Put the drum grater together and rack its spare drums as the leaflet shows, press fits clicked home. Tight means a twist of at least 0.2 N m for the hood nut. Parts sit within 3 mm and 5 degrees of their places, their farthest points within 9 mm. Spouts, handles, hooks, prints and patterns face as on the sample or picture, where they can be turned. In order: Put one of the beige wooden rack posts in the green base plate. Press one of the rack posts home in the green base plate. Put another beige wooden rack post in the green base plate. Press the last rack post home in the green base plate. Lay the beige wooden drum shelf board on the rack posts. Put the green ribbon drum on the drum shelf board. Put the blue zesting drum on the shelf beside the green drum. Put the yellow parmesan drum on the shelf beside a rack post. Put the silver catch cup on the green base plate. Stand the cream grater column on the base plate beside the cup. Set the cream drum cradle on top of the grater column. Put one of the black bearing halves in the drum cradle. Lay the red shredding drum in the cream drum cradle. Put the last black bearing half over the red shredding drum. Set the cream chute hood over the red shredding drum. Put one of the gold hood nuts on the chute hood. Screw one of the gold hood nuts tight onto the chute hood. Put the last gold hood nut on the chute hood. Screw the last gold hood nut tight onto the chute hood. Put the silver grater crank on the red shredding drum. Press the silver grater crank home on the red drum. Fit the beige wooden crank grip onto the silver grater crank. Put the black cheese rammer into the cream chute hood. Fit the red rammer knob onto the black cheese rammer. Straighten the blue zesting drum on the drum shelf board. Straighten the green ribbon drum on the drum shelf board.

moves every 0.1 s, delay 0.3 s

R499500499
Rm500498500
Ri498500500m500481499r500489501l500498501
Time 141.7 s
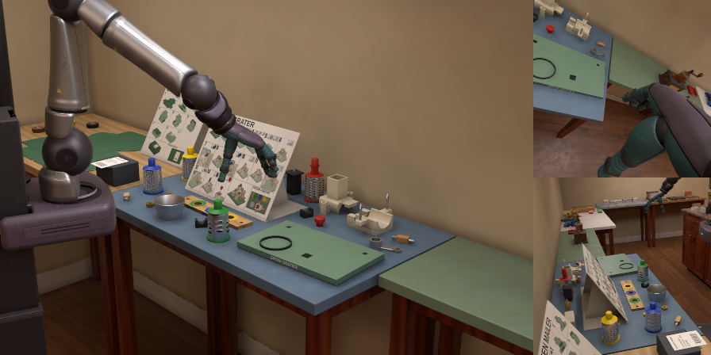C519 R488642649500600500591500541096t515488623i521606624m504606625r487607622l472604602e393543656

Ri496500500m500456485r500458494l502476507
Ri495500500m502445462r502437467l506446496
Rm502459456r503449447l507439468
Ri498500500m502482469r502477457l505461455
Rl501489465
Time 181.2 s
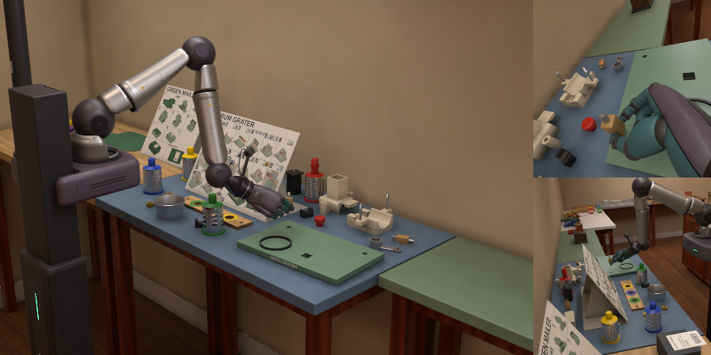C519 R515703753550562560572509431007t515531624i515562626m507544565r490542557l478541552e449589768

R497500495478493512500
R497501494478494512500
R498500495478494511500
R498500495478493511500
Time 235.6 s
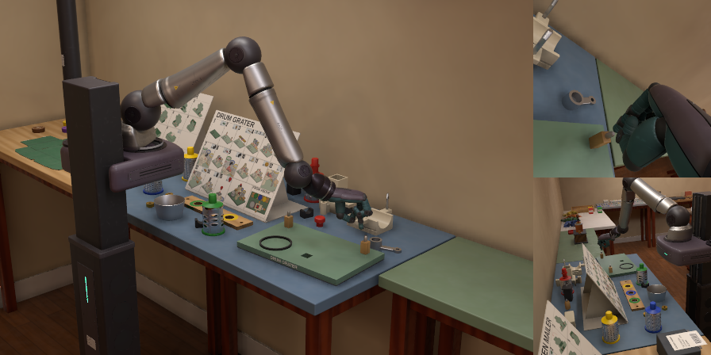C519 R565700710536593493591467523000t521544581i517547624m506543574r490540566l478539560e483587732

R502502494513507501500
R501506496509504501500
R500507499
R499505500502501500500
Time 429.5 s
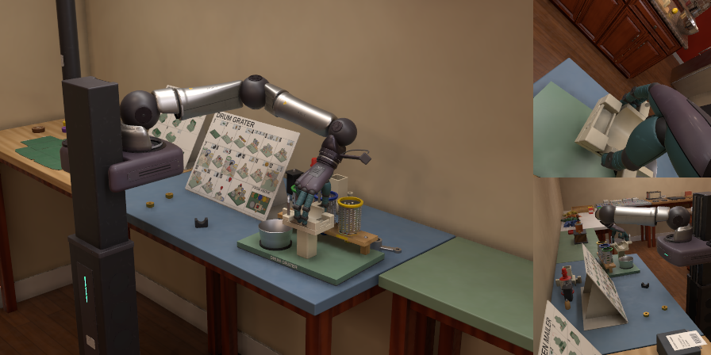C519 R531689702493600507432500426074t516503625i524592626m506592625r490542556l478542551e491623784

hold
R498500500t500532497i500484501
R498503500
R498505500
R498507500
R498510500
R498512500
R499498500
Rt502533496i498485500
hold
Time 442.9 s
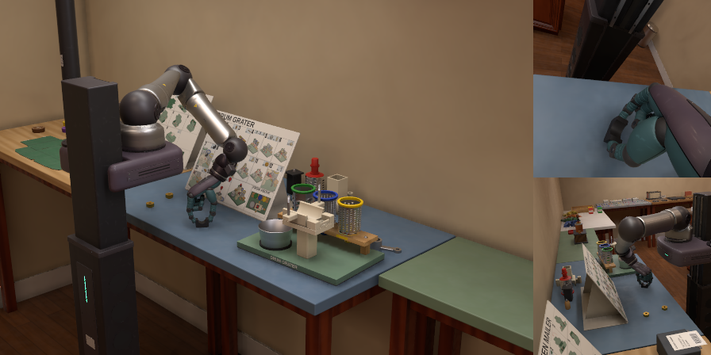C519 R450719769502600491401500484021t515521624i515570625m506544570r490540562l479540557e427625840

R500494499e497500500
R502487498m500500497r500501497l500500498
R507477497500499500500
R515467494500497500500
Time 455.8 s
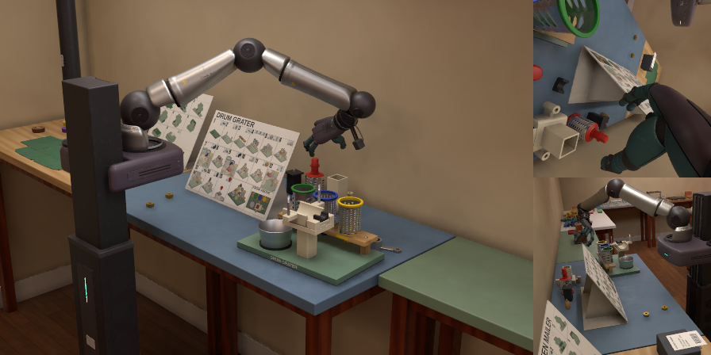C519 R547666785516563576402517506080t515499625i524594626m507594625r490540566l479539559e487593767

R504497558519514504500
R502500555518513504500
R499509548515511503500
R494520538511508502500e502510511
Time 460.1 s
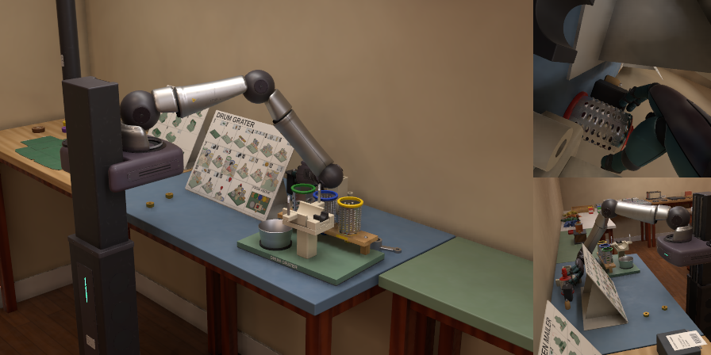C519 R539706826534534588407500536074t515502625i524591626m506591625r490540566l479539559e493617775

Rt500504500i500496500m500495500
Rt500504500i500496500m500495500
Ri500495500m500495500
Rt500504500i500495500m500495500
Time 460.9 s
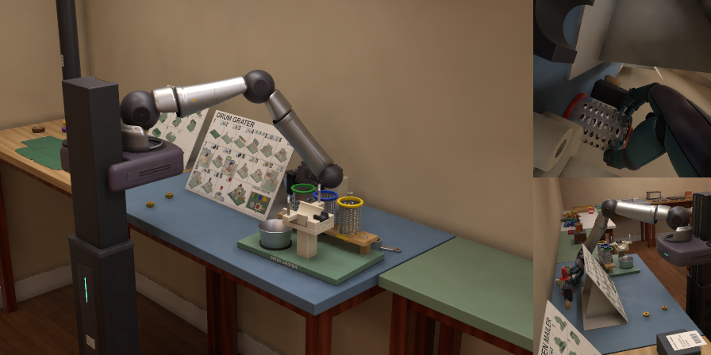C519 R539706826534534588407500536059t515508625i524581626m506582625r490540566l479539559e493617775

Rt501515499i499496499m500493499r500500497l500501498
Rt501524498i499492499m500489498l500500497
Rt501524497i499489498m500489497r500500497
Rt501524497i499486498m500487497r500500497l501500498
Rr500500497l501501498
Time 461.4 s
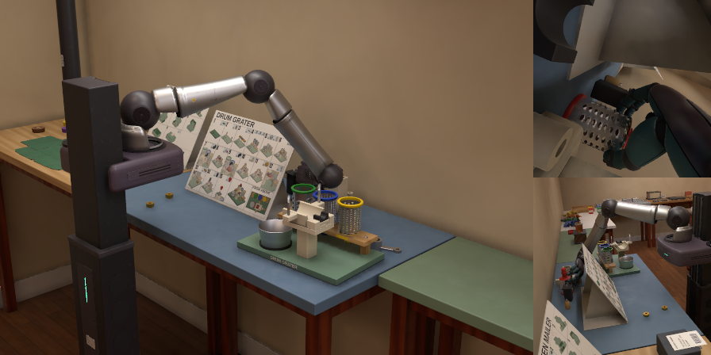C519 R539706826534534588407500536056t515509625i523579625m506581625r490540565l479539558e493617775

Rr500500497l501501498
Rr500500497l500500498
hold
Ri499488498r500501497l500500498
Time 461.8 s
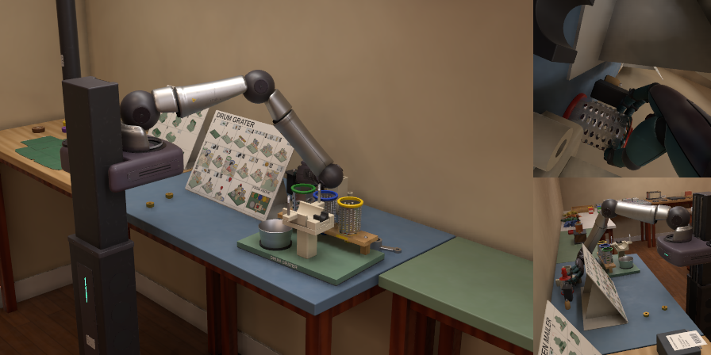C519 R539706826534534588407500536055t515510625i524579625m507580625r490540561l479540555e493617775

R499499499
R499495499e499498503
R499490499r499501499l500501499e498494504
R499480500
R501471499
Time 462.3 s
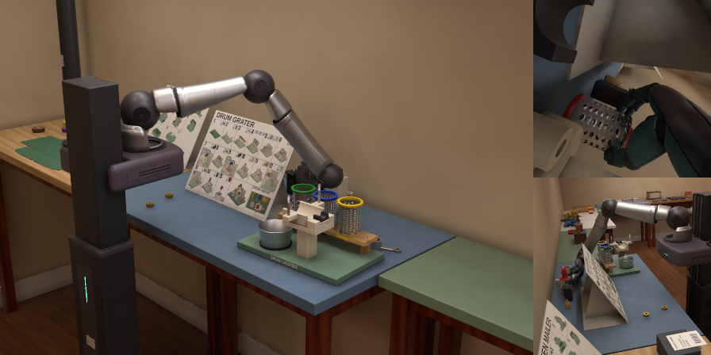C519 R539706826534534587407500537055t515510625i524578625m507580625r490541557l479540552e493617775

R504461497r500501499l500501499
R507455495
R511450493
R514447491e493473496
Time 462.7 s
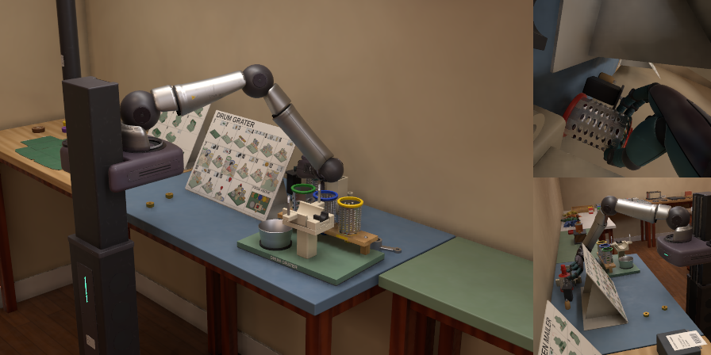C519 R540699825534534587407500537055t515510625i524578625m507580625r490542557l478541551e492611776

R517445490
R517444490
R516446489500499499500
R514450487501497497500
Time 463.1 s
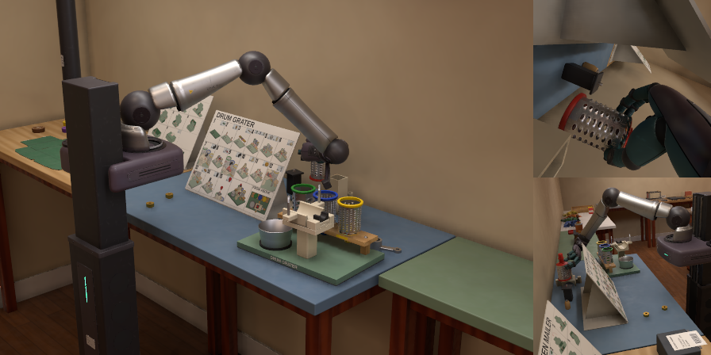C519 R545682823534534587407500537055t515510625i524578625m507580625r490542556l478542551e489601774

R510458484502494494500
R506466481503491490500
R502474478504488486500
R499480476504486483500
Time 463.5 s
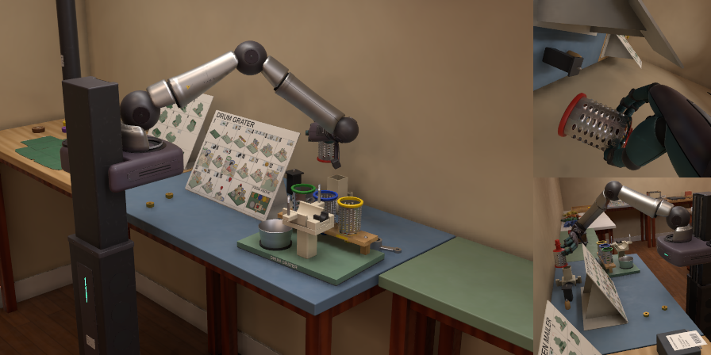C519 R550666819533533589406502534055t515510625i524578625m507580625r490542556l478542551e487594771

R497483475505485482500e503499479
R496484475505484481500e503498472
R497483475505484481500e503498468
R497483474504484481500e502499472
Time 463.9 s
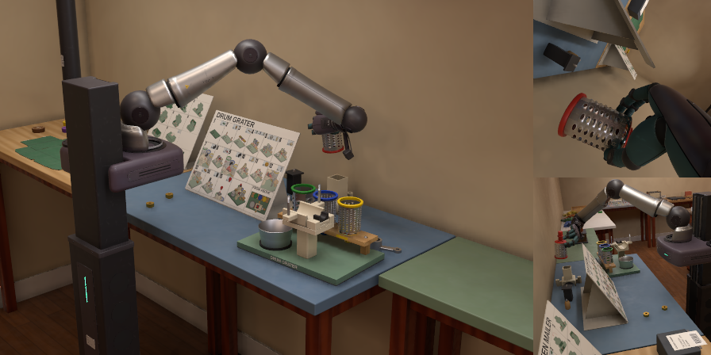C519 R550658812524524594404517520055t515510625i524578625m507580625r490542556l478542551e488594766

R497483475504484481500e502500474
R497483475504484481500e502501479
R497483475505484481500e501501484
R496483475505484481500e500500484
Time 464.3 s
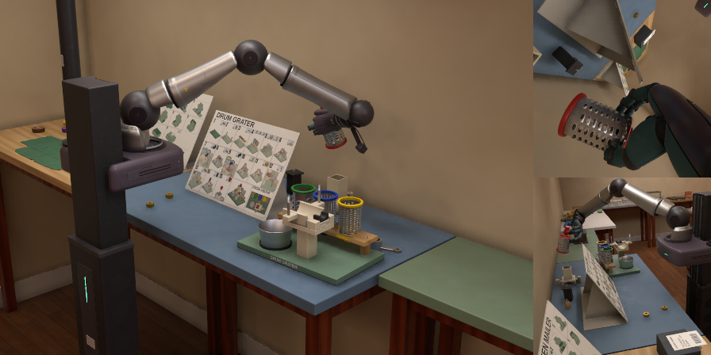C519 R549652804511516598407537504055t515510625i524578625m507580625r490542556l478542551e488593757

R496484476504484481500e500500484
R496484476504484481500e499499484
R497486475504484481500e500501481
R496489474505484482500e499503476
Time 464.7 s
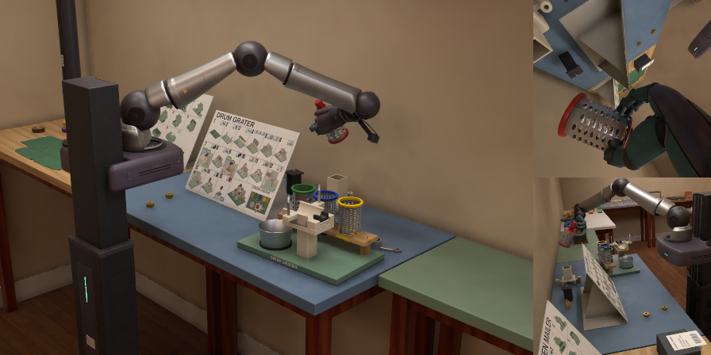C519 R547647796496510599418556491055t515510625i524578625m507580625r490542556l478542551e488592751

R496493472505484482500e499505472
R496496471505484481500e498505472
R496498471504484481500e498504474
R496499474504485482500e497503479
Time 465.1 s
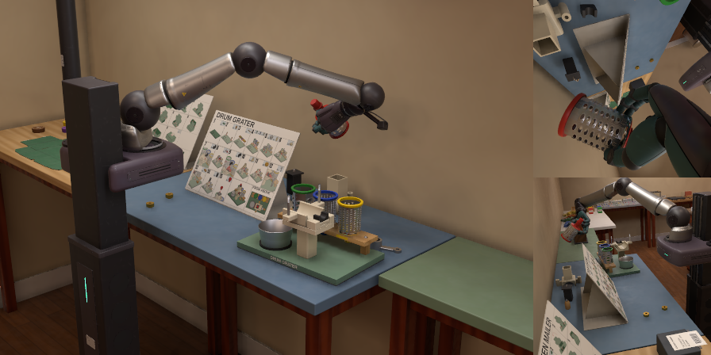C519 R546643787479507598434573480055t515510625i524578625m507580625r490542556l478542551e488593744

R496499482502489488500e498502486
Re499501494
hold
hold
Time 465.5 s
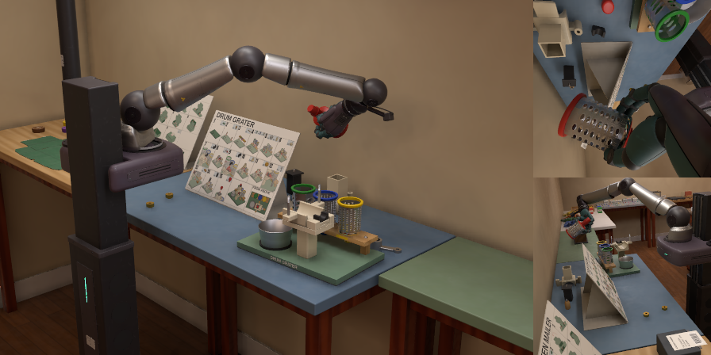C519 R545643778465509593454585475055t515510625i524578625m507580625r490542556l478542551e487594736

hold
R497498491502495494500
R496498482503490488500
R496498474504486483500
R495498471505485481500
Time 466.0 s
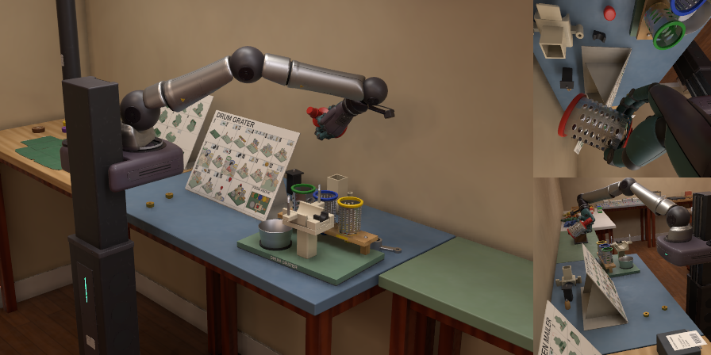C519 R544643777463509592456586473055t515510625i524578625m507580625r490542556l478542551e487594736

R495498471505484481500
R495498472504484481500
R495498472504484481500
R495497472504484481500t502524496m499488497r500501499
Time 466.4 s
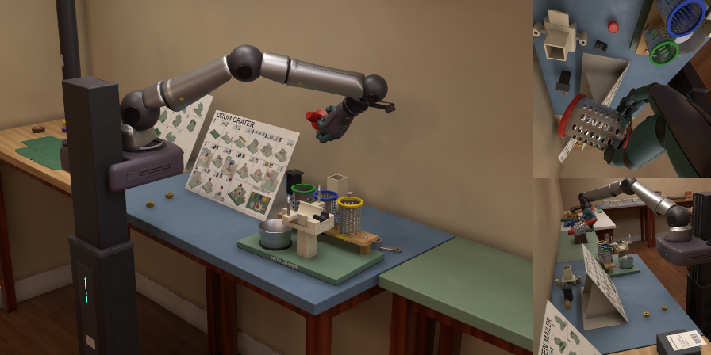C519 R543643769452513587476593473055t515510625i524578625m507580625r490542556l478542551e485591733

R495497472504484481500
R494497472504484481500
R494498472504484481500
R494497472504483481500
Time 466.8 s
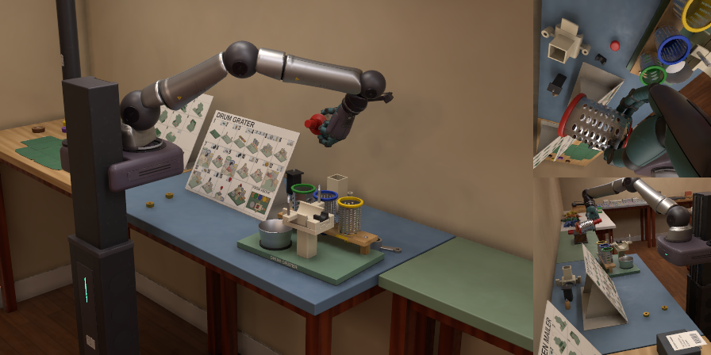C519 R542643760440521578501597475055t515510625i524579625m506580625r490543556l478542551e482588730

R494497472505483481500
R494497472504484481500
R494497472504484481500
R493497472504484481500
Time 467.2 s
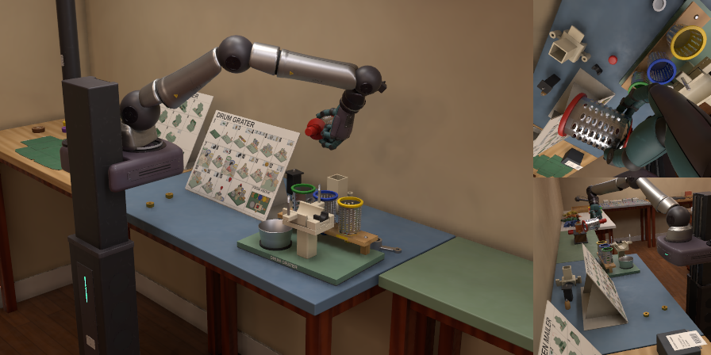C519 R540643750432531567526595482055t516510624i524579625m506580625r490543556l478542551e478584726

R493497472505484481500
R493498472505484481500
R493500473504484482500e483493481
R494504475504484482500
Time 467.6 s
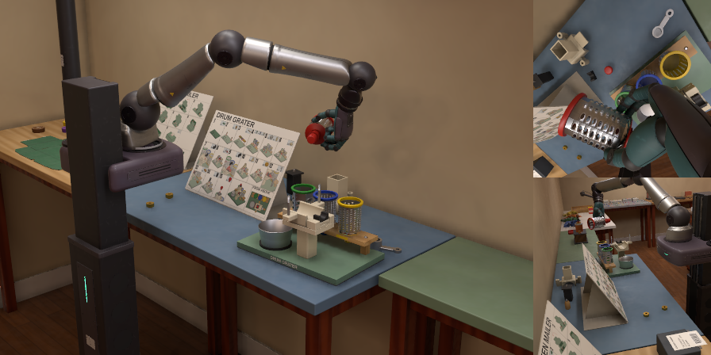C519 R538643740429543556548588494055t516510624i524579625m506580625r490543556l478542551e473580721

R494508477504484481500
R494512479504485481500
R494515480504485481500
R494516480504485482500
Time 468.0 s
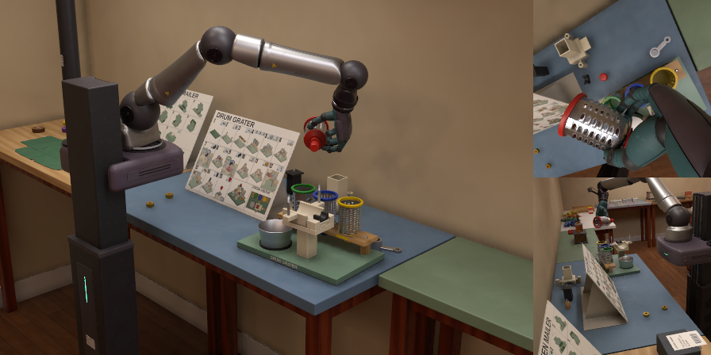C519 R537644731430555545565576508055t516510624i524579625m506580625r490543556l478542551e467578715

R494517480505484482500
R494517480505484482500
R493518480505484482500t500524497
R493517480504485481500
